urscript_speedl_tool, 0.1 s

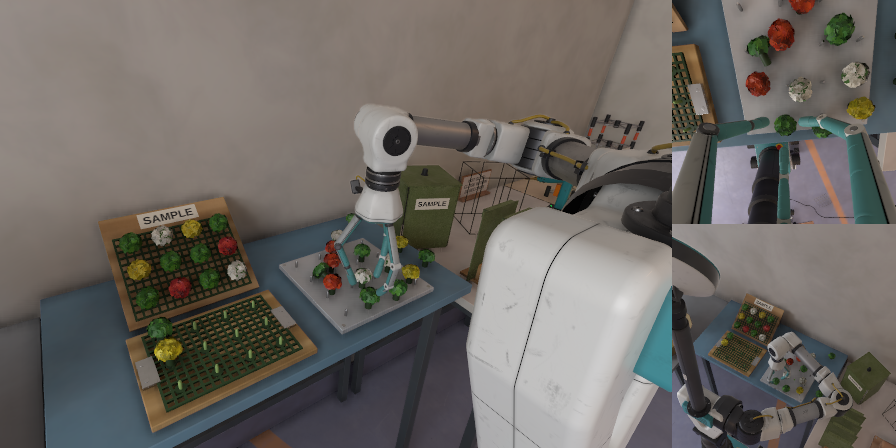R 93 446 608, 0 100 0, 100 0 -1, 52, tips 0 -32 200, 28 16 200, -28 16 199. Base. Camera 1345, 3 47 88, 100 -6 0

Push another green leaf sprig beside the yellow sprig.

speedl(in_tool([0.000, 0.000, 0.015, 0.00, 0.00, 0.00]), a=5)
rq_move(180)
set_thumb([0.000, 0.000, 0.000])
set_index([0.000, 0.000, 0.000])
set_middle([0.000, 0.000, 0.000])
set_base([0.000, 0.000, 0.00])
